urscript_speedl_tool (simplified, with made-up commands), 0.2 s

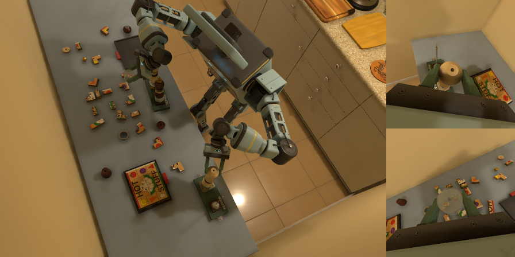R -188 1236 875, -76 64 -12, -16 0 99, 51. L 219 1260 405, -8 64 -76, -99 0 11, 51. Base. Camera 1514, 9 90 44, 99 -10 0

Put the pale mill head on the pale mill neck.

right: speedl(in_tool([0.000, 0.000, 0.000, 0.00, 0.00, 0.00]), a=5)
right: rq_move(149)
left: speedl(in_tool([-0.023, -0.003, 0.020, 0.00, 0.00, 0.00]), a=5)
left: rq_move(145)
set_base([0.000, 0.000, 0.00])
